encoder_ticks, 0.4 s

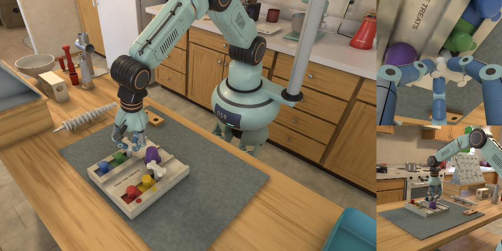R joints -3 35 78 -9 58 97, 576 -5 101, 2 -12 -99, 1 -99 12, 20, tips 0 -16 146, 18 10 146, -15 8 147. Torso joints 269. Base. Camera 894 508 626, -59 -53 -61, -68 73 3
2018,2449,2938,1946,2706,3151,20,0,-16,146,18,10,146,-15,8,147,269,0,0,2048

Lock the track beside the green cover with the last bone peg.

2018,2457,2943,1945,2693,3153,5,0,-12,144,14,8,144,-9,4,144,269,0,0,2048
